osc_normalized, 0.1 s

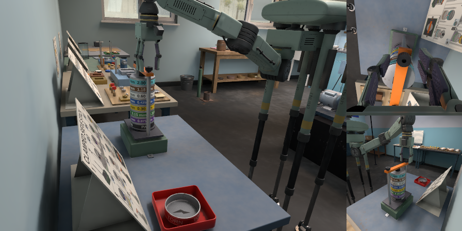R 857 18 368, 0 0 -100, 98 18 0, 56. Base. Camera 1114 874 525, -36 -86 -37, -93 37 5

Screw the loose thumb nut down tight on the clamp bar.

[-0.001, 0.001, 0.003, 0.001, -0.001, 0.335, 0.06, 0.000, 0.000, 0.000]
